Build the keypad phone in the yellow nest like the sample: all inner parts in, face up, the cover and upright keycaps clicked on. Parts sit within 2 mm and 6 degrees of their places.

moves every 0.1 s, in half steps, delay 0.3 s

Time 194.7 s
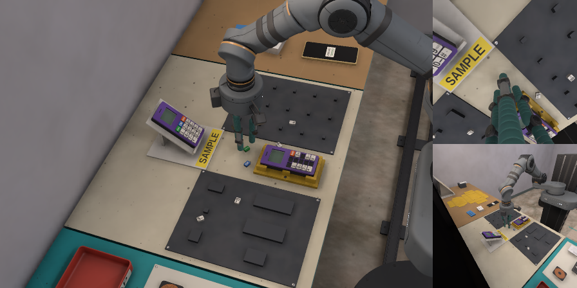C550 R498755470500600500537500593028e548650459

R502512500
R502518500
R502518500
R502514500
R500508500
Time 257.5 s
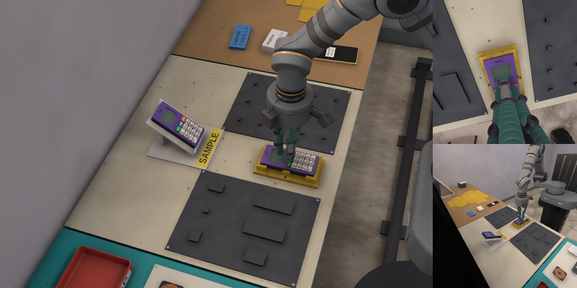C550 R524748453500600500483500598019e567634450

R500504500
R500508500500502500500
R500508500
R500506500500502502500
hold
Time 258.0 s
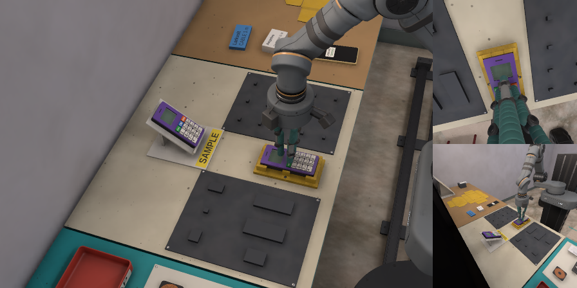C550 R525749453501600500483500598019e567634450

R500502500500500500506
hold
hold
hold
R500500500
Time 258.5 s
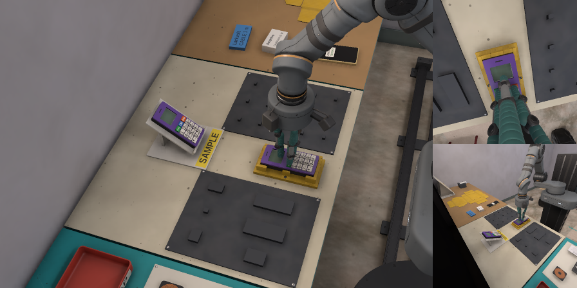C550 R525750453500600500484500599020e567635450

R500494500
R502490502504500500500
R505486518524500504500e524494475
R508488533540500507500e522494463
R504494524530500506500e514500473
R497506510512500503500e503506488
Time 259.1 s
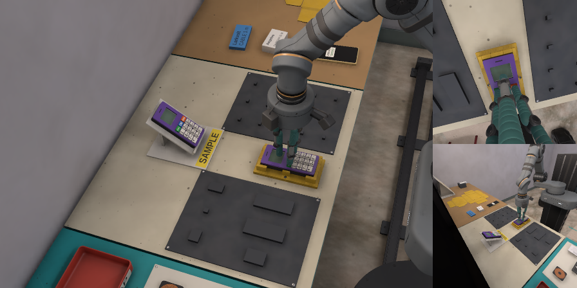C550 R525749453500600501484499599025e567634449

R500514506e494508498
R500518504e490508501
R500522504
R500526506
R499526508
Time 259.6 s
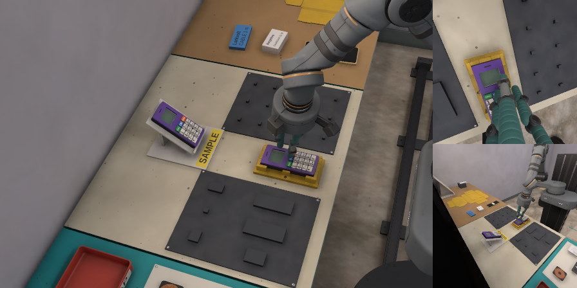C550 R526748458497598520484480597025e570635444

hold
hold
R500508506
R500492502
R502480500
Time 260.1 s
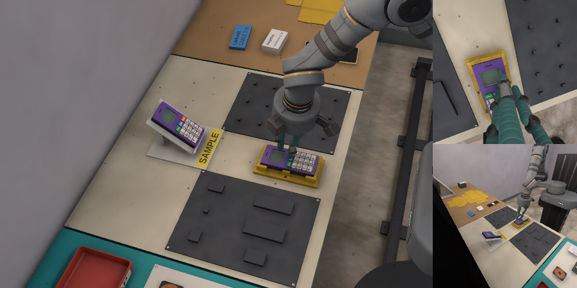C550 R526749458496598518484481597024e569635445

R502472498504500500503
R502472498
R500476500500500500512
R502474496496500500500
R509470491492500499517
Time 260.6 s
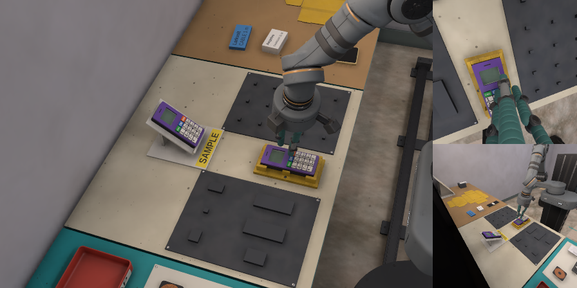C550 R526746458497598520484480597025e571633444

R511468489490500497500
R511470487490500497520
R509472487490500497500
R509472487490500497517
R509472487490500497500
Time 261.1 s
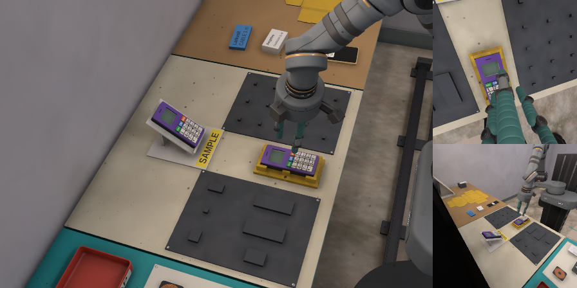C550 R528738456497599516484484597048e576629445

R511472487490500499521
R511472487490500499500
R511474489490500497510
R507480490492500497500
R504488494494500498500
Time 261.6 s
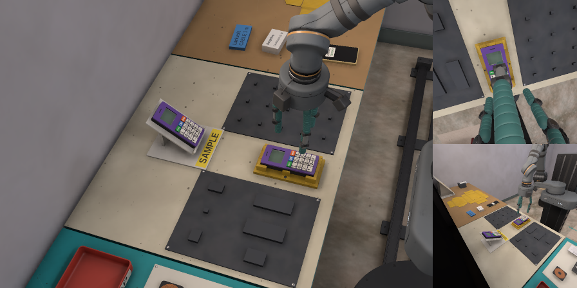C550 R530730452499600506483494598080e581625447

hold
R500498500
hold
hold
hold
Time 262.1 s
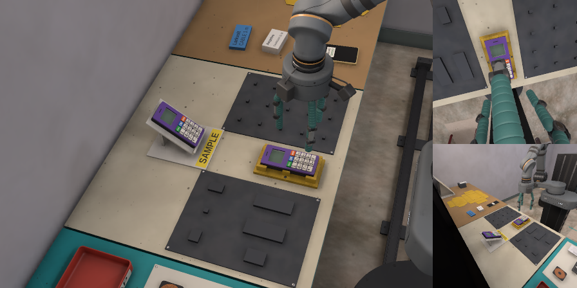C550 R532725450500600500483500599090e584624448

hold
hold
hold
hold
hold
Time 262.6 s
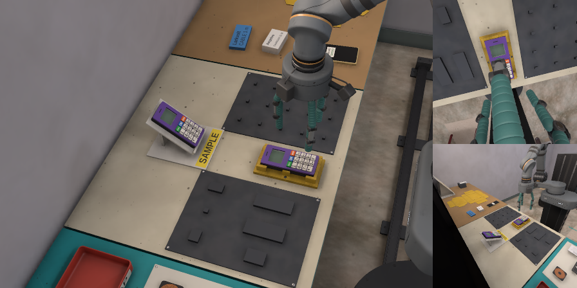C550 R532725450500600500483500599090e584624448

hold
hold
hold
hold
hold
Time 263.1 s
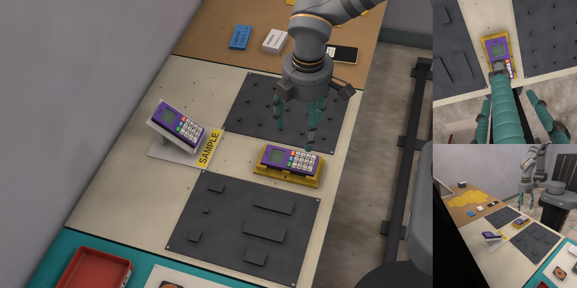C550 R532725450500600500483500599090e584624448

done
